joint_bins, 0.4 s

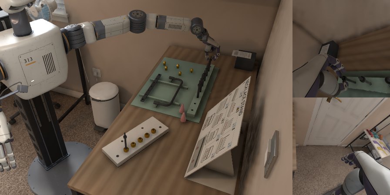R joints 91 71 -69 135 -112 102 -100, 442 -299 241, 0 0 -100, 91 -41 0, 96, tips 15 -12 123, 21 106 124, 4 106 125, -13 107 122, -28 104 102. L joints 98 74 -109 36 91 -49 16, 498 831 125, 0 0 -100, -64 -77 0, 22, tips 15 -28 125, 24 -65 125, 6 -65 126, -10 -41 65, -22 -39 59. Torso joints 636. Base. Camera 1135 -402 897, -54 57 -62, 73 68 -1

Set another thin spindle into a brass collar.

128 128 128 128 128 128 128 255 128 128 128 128 128 128 128 128 128 128 128 128 128 128 128 125 127 129 127 130 130 128 40 128 123 128 128 131 127 129 133 128 128 128 128 128 128 128 128 128 128 128
